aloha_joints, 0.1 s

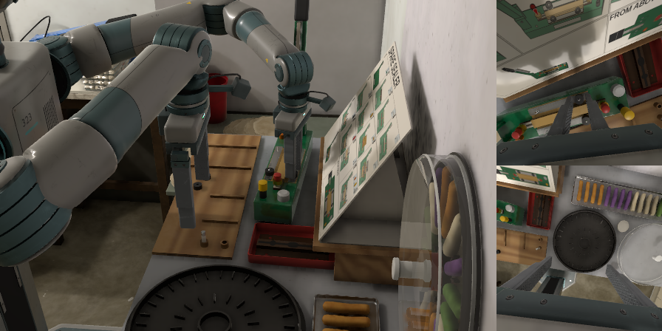R joints 118 47 -89 114 -64 101 -110, 496 -232 292, 0 0 -100, 0 -100 0, 128. L joints 100 34 -103 94 -82 82 -137, 644 181 87, 0 0 -100, -28 -96 0, 30. Torso joints 664. Base. Camera 689 -1047 870, -10 84 -53, 99 10 -3
[1.752, 0.589, -1.796, 1.646, -1.436, 1.437, -2.394, 0.24, 2.053, 0.818, -1.561, 1.994, -1.119, 1.759, -1.921, 1.00, 0.664, 0.000, 0.000, 0.000]

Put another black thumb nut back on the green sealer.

[1.784, 0.622, -1.792, 1.712, -1.418, 1.454, -2.259, 0.24, 2.053, 0.818, -1.560, 1.995, -1.118, 1.758, -1.920, 1.00, 0.664, 0.000, 0.000, 0.000]
